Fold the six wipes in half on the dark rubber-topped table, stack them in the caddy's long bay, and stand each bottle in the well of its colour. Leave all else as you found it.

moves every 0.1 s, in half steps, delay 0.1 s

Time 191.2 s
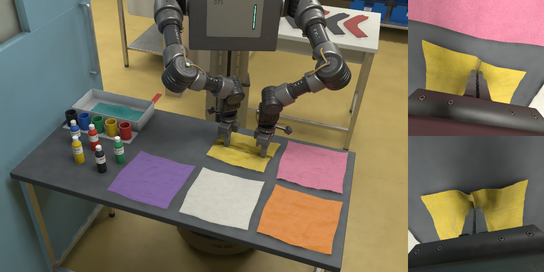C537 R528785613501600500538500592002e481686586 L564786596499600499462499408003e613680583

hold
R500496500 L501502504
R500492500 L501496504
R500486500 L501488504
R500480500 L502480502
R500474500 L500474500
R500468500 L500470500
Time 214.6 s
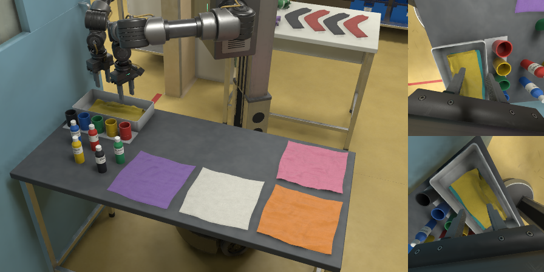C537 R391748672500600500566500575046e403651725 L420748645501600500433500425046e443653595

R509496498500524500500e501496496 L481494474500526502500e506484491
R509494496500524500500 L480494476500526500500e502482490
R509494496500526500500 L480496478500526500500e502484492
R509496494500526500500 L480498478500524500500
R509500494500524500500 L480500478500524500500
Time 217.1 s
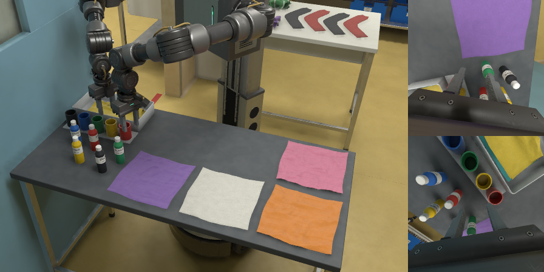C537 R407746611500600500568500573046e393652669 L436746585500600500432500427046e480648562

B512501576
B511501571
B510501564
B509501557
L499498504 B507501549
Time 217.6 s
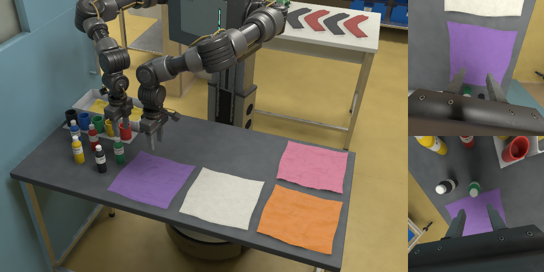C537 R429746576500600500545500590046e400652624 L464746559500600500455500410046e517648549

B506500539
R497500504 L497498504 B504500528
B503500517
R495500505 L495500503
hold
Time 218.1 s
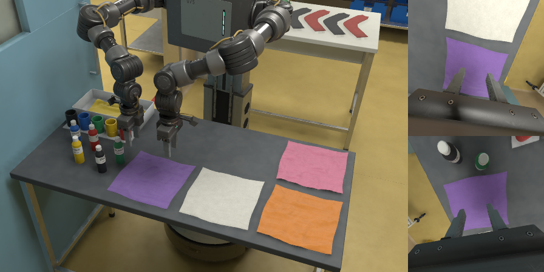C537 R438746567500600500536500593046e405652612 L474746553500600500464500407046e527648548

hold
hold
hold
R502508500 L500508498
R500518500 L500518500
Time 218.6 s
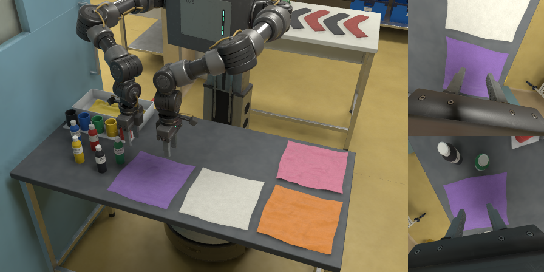C537 R438746567500600500536500593046e405652612 L474746553500600500464500407046e527648548

R498532500 L498532500
R498542500 L498542500
R500548500 L500548500
R500550500500502500500 L500550500500502500500
R500548498 L500550500
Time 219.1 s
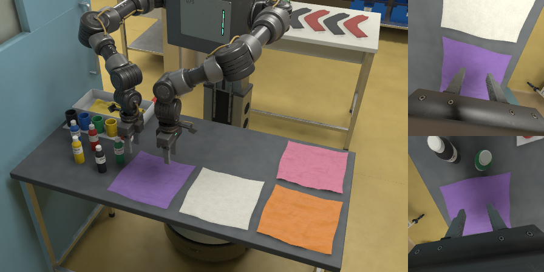C537 R438755567500600500536500593046e406658611 L474755553500600501464501407046e526654549

R500550500 L498550500
R500550500 L498548498
R500550500 L498550500
R500548498 L500548498
R500548500 L500550500
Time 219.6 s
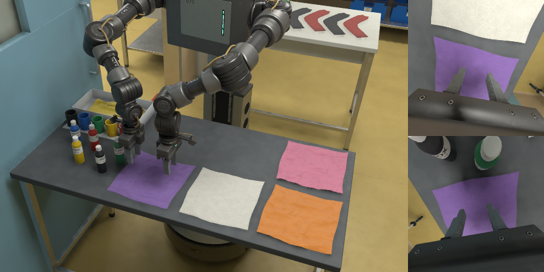C537 R438768567500600500537500593046e408667611 L473768553501600501463501407046e524663550

R500548500500502500500 L498548500500502502500e490530510
R500548500 L498548500
R500548500 L498548500
R500548500 L500546498
R500538500 L500538500
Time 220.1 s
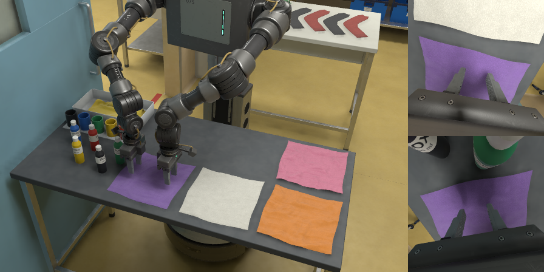C537 R438780567500600500538500593046e412675611 L473780553500600501462500407046e522671553

R500526500 L500526498
R500512500 L500514500
hold
hold
hold
R500502500 L500500500
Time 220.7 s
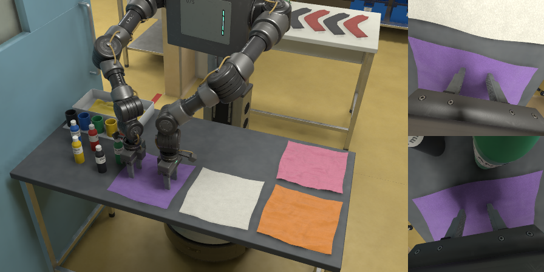C537 R437785567500600500538500593046e414680611 L473785552500600500462500407046e521676555

R500504500 L500504500
R500506500 L500506502
R500506500 L500508502
R500506500 L500506500
R500506500 L500506500
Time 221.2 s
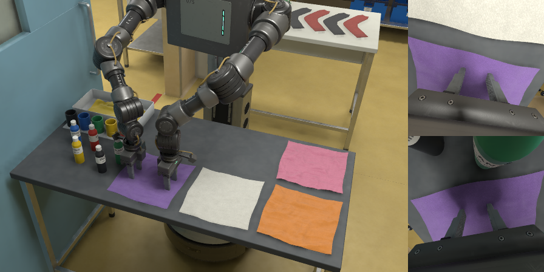C537 R437786567500600500538500593046e415680611 L473786552500600500462500407046e520677555

R500508500 L500508500
hold
hold
hold
R500508500500500500494 L500508500500500500495
L500506500
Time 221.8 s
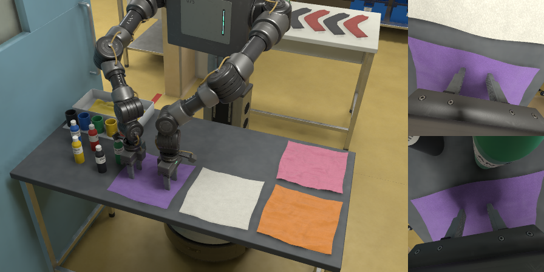C537 R437786567500600500538500593046e415681611 L473786552500600500462500407046e520677555

R500506500
hold
R500506498500500500496 L500506498500500500496
L500508498
hold
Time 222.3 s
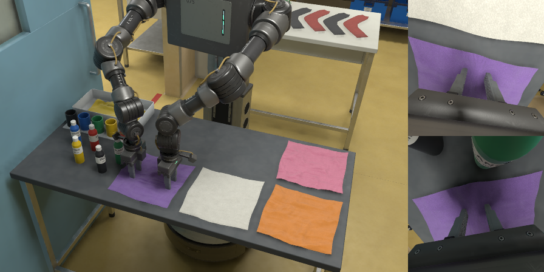C537 R438786567500600500538500593037e415681611 L473786553500600500462500407038e520677555

L500506498
R500508498500500500495 L500506498500500500495
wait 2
R498506498 L500508498
R498506498500500500496 L500508498500500500495
hold
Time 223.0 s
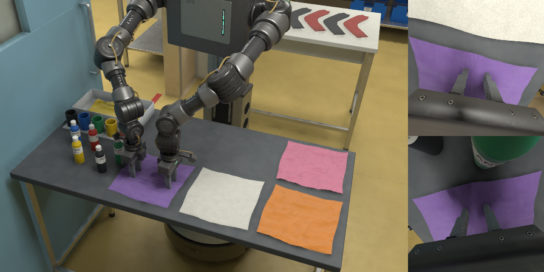C537 R438786567500600500538500593033e415681611 L473786553499600500462500407033e520677555

R498508498
L500506498
R498508498500500500495 L500506498500500500496
hold
R498506500 L501508496
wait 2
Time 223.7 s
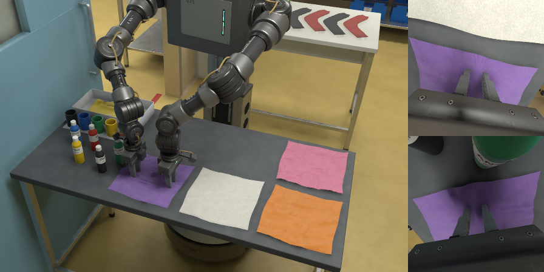C537 R438786567500600500538500593025e415681611 L473786553499600500462500408026e521677555

hold
R498508500500500500495 L500508498500500500494
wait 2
R498508498 L500506498
R498506498500500500495 L501506496500500498496
L499508496
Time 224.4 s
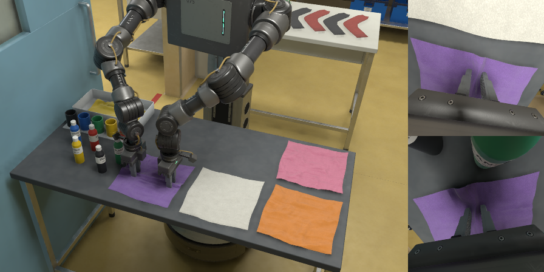C537 R438786567500600500538500593021e415681611 L473786553499600500462500408020e521677555

R498508498
L500508498
R498508498500500500496 L500506498500500500496
hold
L500508498
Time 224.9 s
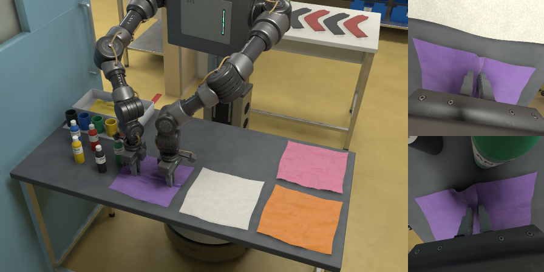C537 R438786567500600500538500593013e415681611 L473786553500600500462500408013e520677555

R498506500
R498506500500502500496 L500508498500500500496
hold
R498508498500500500500 L500506500
hold
R498508498500500500495 L500508498500500500495
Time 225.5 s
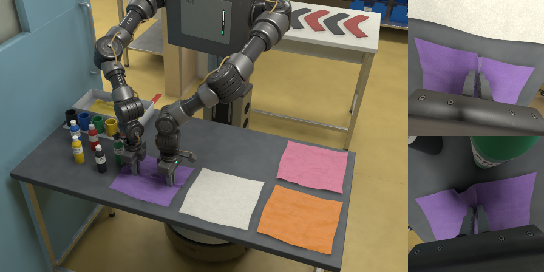C537 R438786567500600500538500592009e415681611 L473786553500600500462500408008e520677555

hold
R498506500
hold
R498508500
L500506500
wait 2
L500508498
R498506500
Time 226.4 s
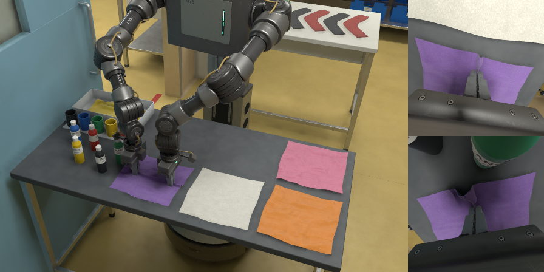C537 R438786567500600500538500592002e415681611 L473786552500600500462500408002e520677555

hold
L500506498
R498508500
hold
L500508500
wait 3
R498506500
L500506498
R498508500
hold
L500508500
R498506500
hold
R498508500
L500506498
hold
hold
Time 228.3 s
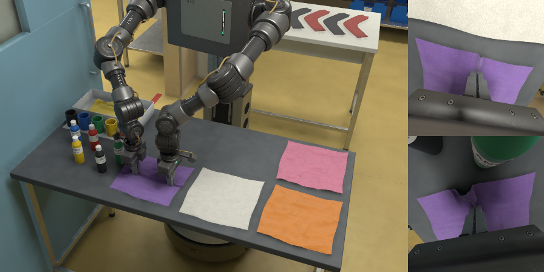C537 R438786567500600500538500592002e415681611 L473786552500600500462500408002e520677555

L500508500
R498506500
hold
hold
R498508500 L500506498
hold
hold
L500508500
hold
R498506500
hold
R498508500
L500506498
hold
hold
L500508500
R498506500
hold
R498508500
L500506498
hold
hold
R498506500 L500508500
hold
R498508500
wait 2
R498504500 L500502498
R498498500 L500498498
R498488500 L500488498
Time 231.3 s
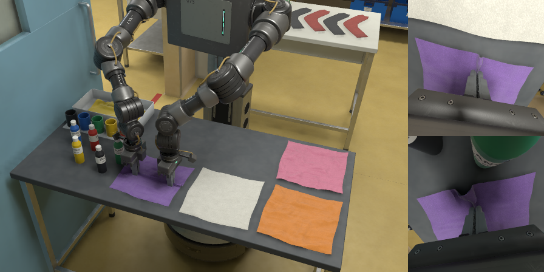C537 R438786567500600500538500592002e415681611 L473786552500600500462500408002e520677555

R500478500 L502478500
R500470500 L502470500
R502466500 L504466501
R502464498 L502464498
R500464498 L502464498
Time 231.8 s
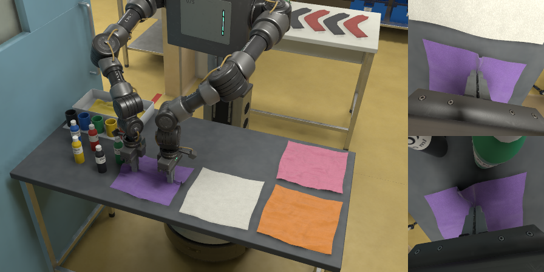C537 R438779567500600500538500592002e412676611 L473779552500600500462500408002e522672553

R502466498 L503464496
R502464498 L503464496
R503464496 L505464497
R503466496 L505466497
R503466495 L505468495
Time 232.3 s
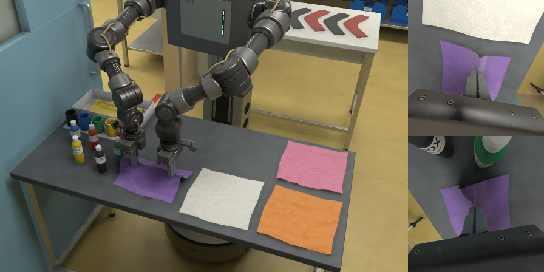C537 R438771566500600500538500592002e410670611 L474770552500600500462500408002e525666550

R503468495 L503468495
R503466495 L504466493e501468494
R501464494 L503464495e503468495
R501460494 L503460495
R502460498 L504460499
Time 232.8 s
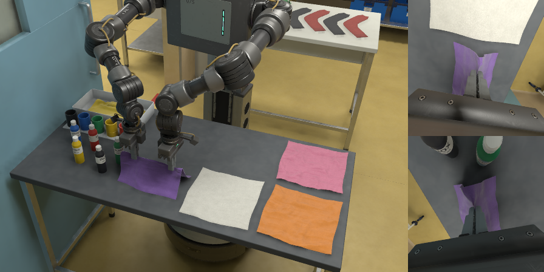C537 R439762565500600500538500592002e409665610 L475762550500600500462500408002e527659548

R505468505 L505468503
R507482514 L509482514
R509500524e491496502 L512498523
R510510531e489502506 L512510531
R512516533e488508508 L512518531
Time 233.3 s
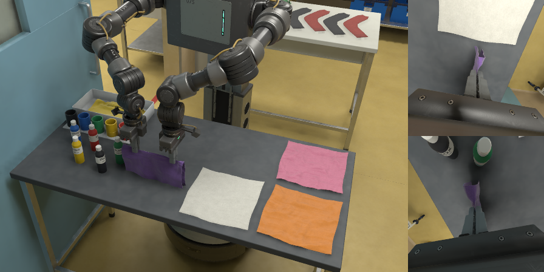C537 R441757567500600500538500592002e407662610 L476757552500600500462500408002e529656547

R512518531 L512518531
R511520529 L513520529
R511520527 L513520527
R511520527 L513520527
R511522529 L513520527
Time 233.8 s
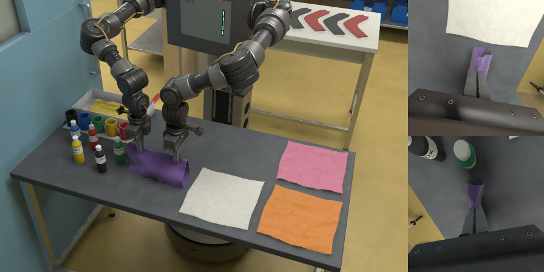C537 R443761574500600500538500592002e405665612 L479761560500600500462500408002e529660547

R511522529 L511522527
R511522529 L513524527
R509522526 L511524525
R509524524 L511522525
R509524524 L511524525
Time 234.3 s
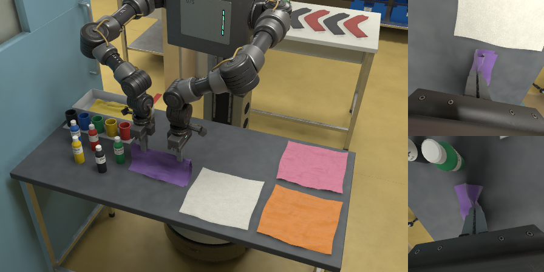C537 R446767581500600500538500592002e404669614 L482767566500600500462500408002e530664548

R509524526 L511524525e497514504
R509524526 L511524525
R509526526 L511524527
R509526524 L511524525
R509524524 L512524523
